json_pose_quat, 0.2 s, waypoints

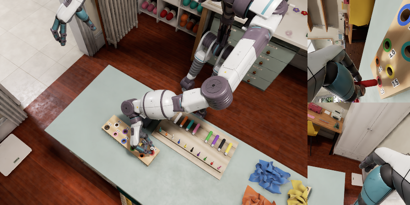R 750 -292 585, -1 0 -100, 98 -20 -1, 119, tips 21 -13 152, 30 130 154, 6 130 155. L 782 167 100, -25 77 -59, -94 -33 -4, 2, tips 23 -42 153, 24 -74 155, 9 -54 83. Base. Camera 1027 415 1242, -35 -33 -87, -70 72 1
{"right": {"position": [0.750, -0.292, 0.585], "rotation": [0.003, -0.775, -0.632, 0.001], "gripper": 0.119, "thumb": [0.021, -0.013, 0.152], "index": [0.030, 0.130, 0.154], "middle": [0.006, 0.130, 0.155]}, "left": {"position": [0.782, 0.167, 0.100], "rotation": [0.276, -0.734, 0.507, 0.359], "gripper": 0.002, "thumb": [0.023, -0.042, 0.153], "index": [0.024, -0.074, 0.155], "middle": [0.009, -0.054, 0.083]}, "base": [0.000, 0.000, 0.000]}

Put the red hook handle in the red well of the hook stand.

{"right": {"position": [0.750, -0.291, 0.586]}, "left": {"position": [0.782, 0.168, 0.091], "rotation": [0.275, -0.733, 0.508, 0.360], "gripper": 0.000, "thumb": [0.023, -0.045, 0.152], "index": [0.024, -0.071, 0.154], "middle": [0.009, -0.055, 0.083]}}
